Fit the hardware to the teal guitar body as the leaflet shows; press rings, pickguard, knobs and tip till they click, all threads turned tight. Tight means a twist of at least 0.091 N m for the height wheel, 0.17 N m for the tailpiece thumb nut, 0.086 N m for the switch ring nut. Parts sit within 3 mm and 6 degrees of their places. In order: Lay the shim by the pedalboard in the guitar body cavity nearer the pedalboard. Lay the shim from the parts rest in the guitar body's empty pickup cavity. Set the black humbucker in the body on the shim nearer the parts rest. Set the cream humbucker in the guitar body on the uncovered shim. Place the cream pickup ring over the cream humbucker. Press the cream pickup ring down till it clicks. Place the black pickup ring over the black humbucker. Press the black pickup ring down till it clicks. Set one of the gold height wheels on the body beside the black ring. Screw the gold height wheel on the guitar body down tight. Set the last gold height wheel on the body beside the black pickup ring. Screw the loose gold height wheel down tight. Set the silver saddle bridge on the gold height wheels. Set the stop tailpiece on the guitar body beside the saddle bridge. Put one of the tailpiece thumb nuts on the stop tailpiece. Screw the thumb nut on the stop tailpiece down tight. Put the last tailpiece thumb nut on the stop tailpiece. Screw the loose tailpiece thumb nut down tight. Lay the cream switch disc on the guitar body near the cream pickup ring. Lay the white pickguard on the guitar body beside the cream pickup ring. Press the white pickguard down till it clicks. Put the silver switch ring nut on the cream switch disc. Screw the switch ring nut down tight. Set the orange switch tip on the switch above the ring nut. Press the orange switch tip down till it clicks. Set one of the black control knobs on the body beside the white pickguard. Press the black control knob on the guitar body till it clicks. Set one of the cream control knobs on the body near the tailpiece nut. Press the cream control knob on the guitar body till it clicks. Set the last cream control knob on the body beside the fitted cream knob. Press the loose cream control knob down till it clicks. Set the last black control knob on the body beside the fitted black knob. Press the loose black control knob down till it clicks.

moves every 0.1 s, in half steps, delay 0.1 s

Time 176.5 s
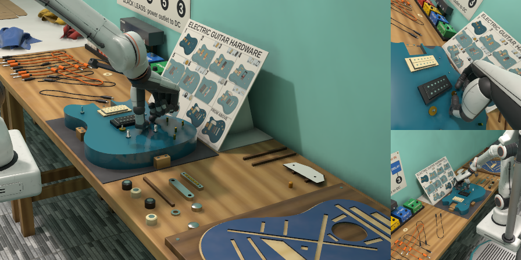C524 R468668637501600503547497588008t523544655i525586656m509561605r486557594l469556584e369549605

R509504451t501502499
R535504462
R540504501t499499501i500491498
R519504544i500493498
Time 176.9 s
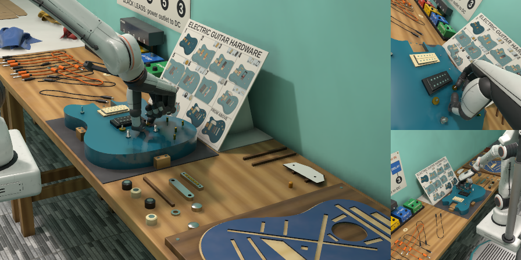C524 R471668630502600504547496588006t525547654i525588657m509561605r486557594l469556584e374550604

R485500550i500499500
R461498526i500501500
R455500492t504504499
R474502463t505506498
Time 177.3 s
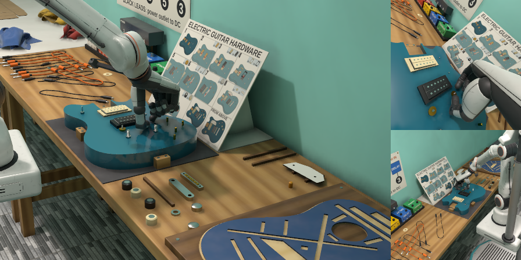C524 R468669637501600503547497588008t522544655i525586656m509561605r486557594l469556584e369549605

R508502453t501502499
R535504464i501493498
R538506501i501492498
R519504542i501493498
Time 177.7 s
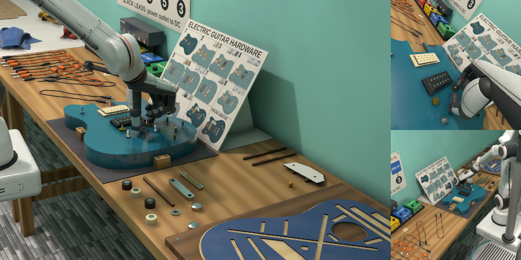C524 R471669630501600504547496588006t525547654i525588657m509561605r486557594l469556584e374550604

R485498548i500499500
R461498526i500501500
R457500492
R472504465t505505500
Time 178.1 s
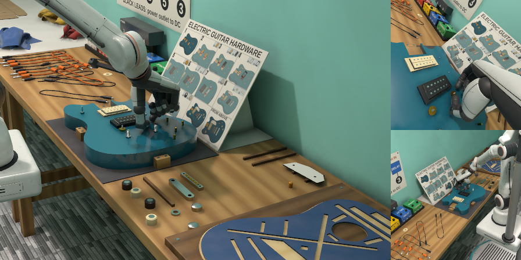C524 R468668637501600503547497588008t523545655i525586656m509561605r486557594l469556584e369549605

R509502451t501501500
R535504462i501493498
R538504503i500491498
R519504544
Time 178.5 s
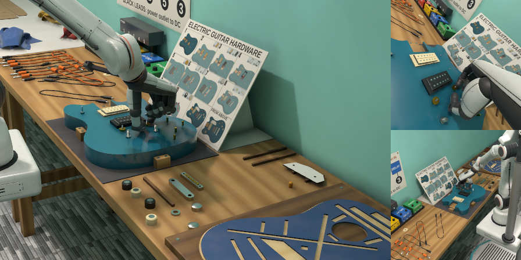C524 R471669630501600504547496588006t525547654i525588657m509561605r486557594l469556584e374550604

R485498548i500499500
R461498526i500501500
R455500492
R472504463t504505499
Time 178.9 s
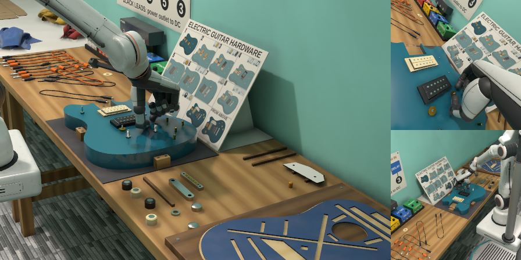C524 R468668637501600503547497588008t523544655i525586656m509561605r486557594l469556584e369549605

R509502451t501502500
R536504460i501492498
R539506487t499499501i501491498
R522504512t499499500i501492498
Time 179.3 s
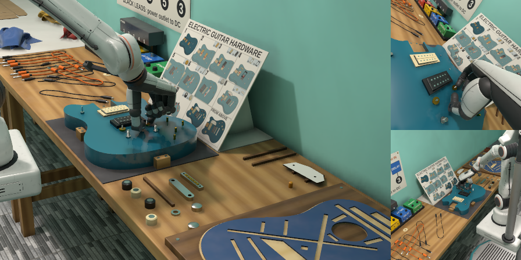C524 R471668630502600504547496588006t525547655i525588657m509561605r486557594l469556584e374550604

R509498518i500499500
Ri500501500
hold
Ri500501500
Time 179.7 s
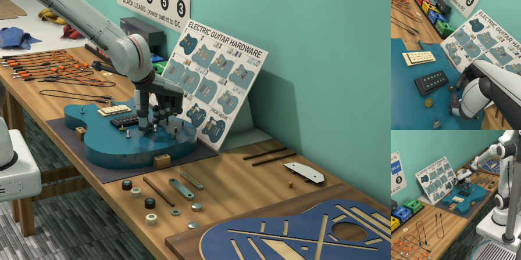C524 R473669632501600503547497588005t524547655i525586656m509561605r486557594l469556584e375550604

hold
hold
R499500516
R494500532
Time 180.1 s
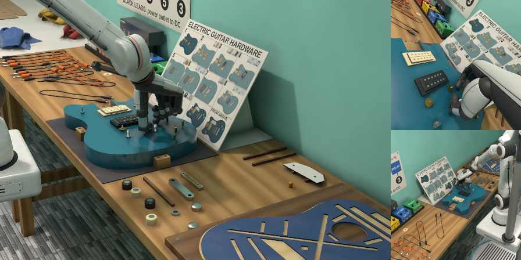C524 R473669633501600503547496588006t524547655i525586657m509561605r486557594l469556584e375550604

R476500532
R458498519t501501500
R455500490t505504499
R474502463t505506499
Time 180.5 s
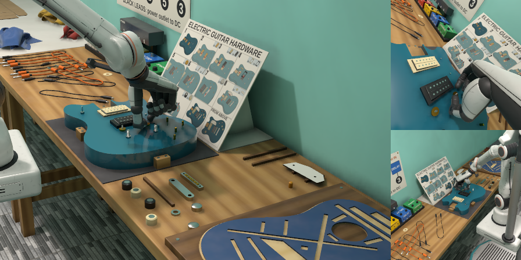C524 R467668636502600503547496588008t524545655i525589657m509561605r486557594l469556584e369549605

R511502451t501502500
R537506462i501492497
R538506503t499499500i501492497
R517504544i500494498
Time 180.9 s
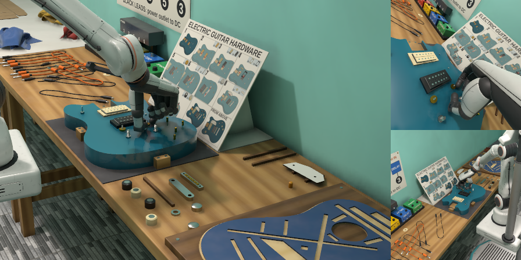C524 R472669631501600504547496588005t525547655i525587656m509561605r486557594l469556584e375550604

R485498548i500499500
R463496526i500501501
R457500492t503504500
R472502463t504506499
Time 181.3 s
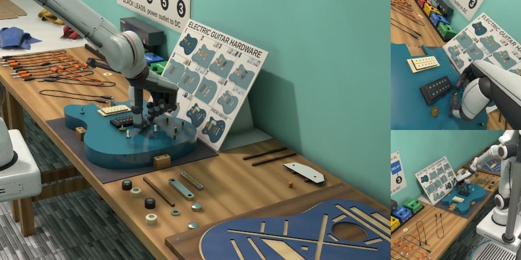C524 R467668636502600503547496588008t524545655i525589657m509561605r486557594l469556584e369549605

R509502451t501502500
R535506462i501492497
R538506503i501491497
R519504542
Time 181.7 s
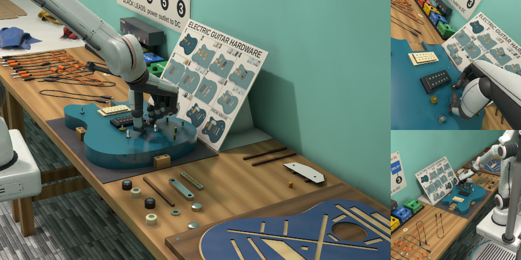C524 R472669631501600504547496588005t525547655i525587656m509561605r486557594l469556584e374550604

R487498549i500499500
R461498526i500501501
R455500492
R470504464t506505499
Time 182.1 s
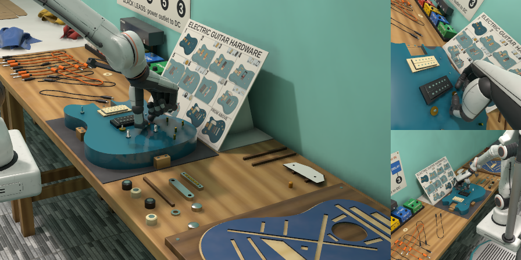C524 R467668636502600503547496588008t524546655i525589657m509561605r486557594l469556584e369549605

R508504453t501502499
R536506458t500500499
R539504485t499499500i500491497
R520504514500500500500i500493498
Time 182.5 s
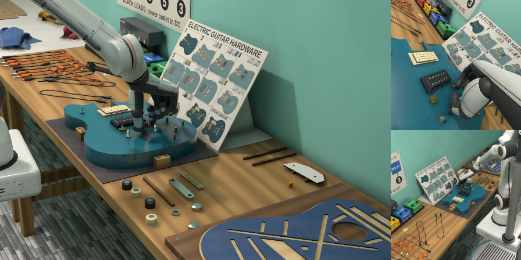C524 R472669630501600504547496588005t525547654i525587657m509561605r486557594l469556584e374550604

R496494524505500495500i500499500
R478492519512500492500i500501500
R474494510
R481496507i500501500
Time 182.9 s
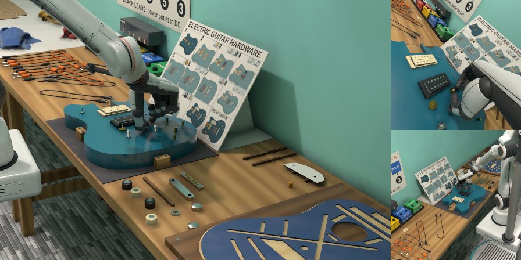C524 R470668634505600509547490588006t524547654i525586656m509561605r486557594l469556584e371550604

R489498504
R495500503502500500500
hold
hold
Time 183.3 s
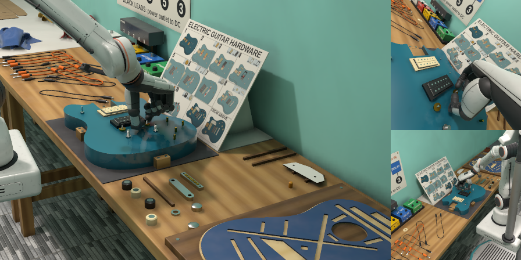C524 R468668635505599509547489588006t524547654i525586656m509561605r486557594l469556584e370549604

hold
Rt500505500i500495500
hold
Ri500495500
Rt500499500i500499500
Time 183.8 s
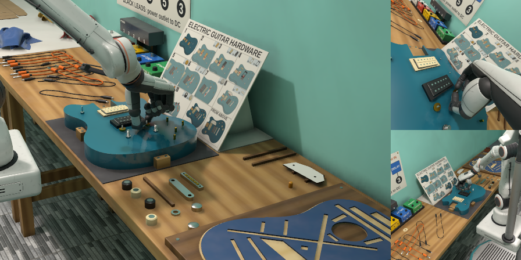C524 R468668635505599510547489588001t524550655i525583657m509561605r486557594l469556584e370549604

Rt501508496i502491495m500500498r500501497l501500499
Rt502517491i503483490m500500495r500500496l501501496
Rt503524487i505476485r500500496
Ri504482489m500500495r500500496l501501496
Rt503525487i504480488m500500495r500500496l501501497
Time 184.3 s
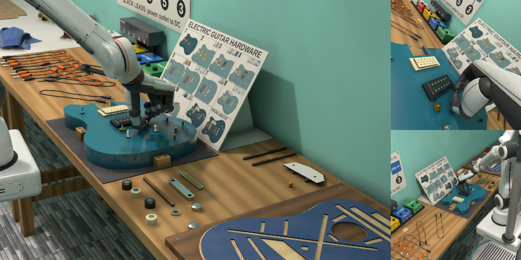C524 R468668635505599509547489588000t524551654i526578654m509561600r486557589l470557580e370549604

Rm500500496r500501496l501501497
Rm500500496r500501496l500501497
Rm500500496r500501496l500501497
R500500500t503524486m500500496r500501496l500501497
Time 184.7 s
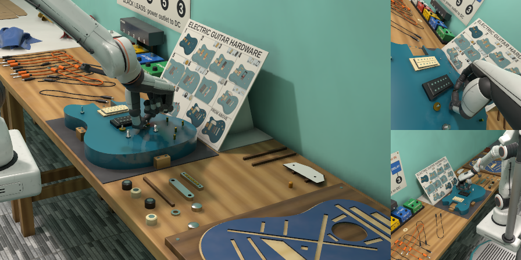C524 R468668635505599509547490588000t525552655i527578655m509562594r486558584l470558576e370549604

Rm500501496r499501496l500501497
Rr499501497
Rm500502498r499502498
Rl500500499
Rt503522487i503481488
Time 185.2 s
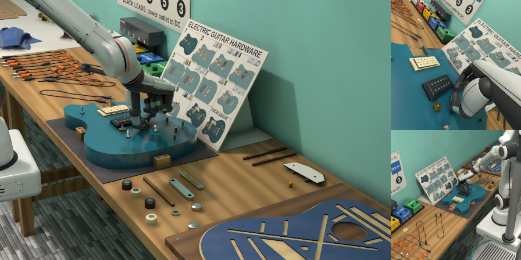C524 R468668635505599509547490588000t524551655i527578655m509564589r486560580l469559572e370549604

Rt501510495i501491495
Rt500499500i499500500m500499501r500499500l500500501
Ri500501500r501499500
Rt500498500i500502500
Rt500497500i500503500
Rt500496500i500504500
Rt500496500i499506501m500499507r499499506l501497503
Rt500498500i499505501m500499508r499499505l501498504
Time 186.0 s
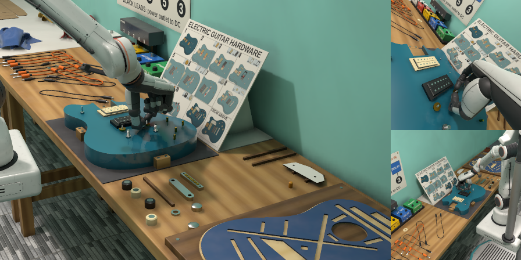C524 R468668635505599510547489588003t525547655i527582655m509563590r487559580l468559573e370549604

Rm500500509r500499510l501498507
Rm500500508r500499507
Rm499500506r500499506l500500504
R498500500i499501501r500500503l500500502
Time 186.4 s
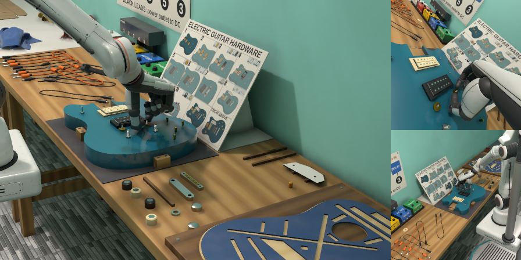C524 R468668635505599510547489588006t524546655i526586656m509562603r486557591l469556581e370549604

Rm500500502r500500502l501500502
Rl501500502
Rl501499502
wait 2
Rt500504500i501495500
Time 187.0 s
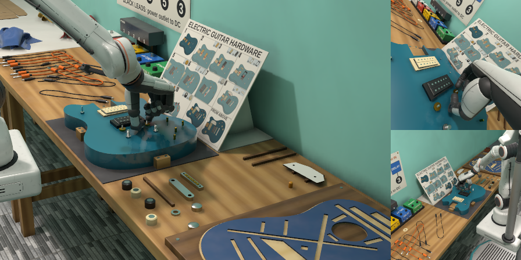C524 R468668635505599510547489588007t524546655i525587657m509561605r486557593l470556584e370549604

Rt500505500i501494500
Rt500505500i501494500
Rt500503500i500499499
Rt500499499i500497498
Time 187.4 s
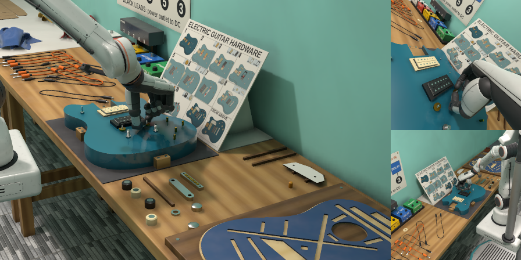C524 R468668635505599510547489588001t524551655i525583657m509561605r486557593l470556584e370549604

Rt501509495i502488493m500500498r500501498l500500498
Rt502518490i504479488m500499495r500500496l501500496
Rt503524487i505474484r500500496
Rm500500495r500500496l501501496
Rt503525486i503474483m500500495r500500496l501501496
Rm500500496r500501496
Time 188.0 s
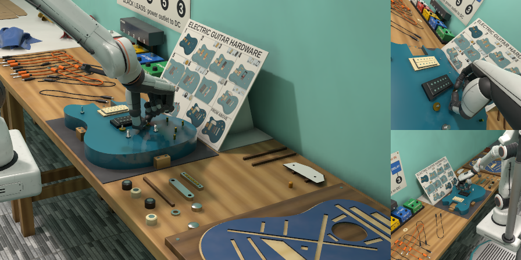C524 R468668635505599510547489588000t524551655i527583658m509561599r486557588l470556579e370549604

R498500500m500500496r500501496l500501497
Rm500500496r499501496l500501497
R500500500500502500500m500500496r499501496l500501497
R500500500500506500500m500501497l500501497
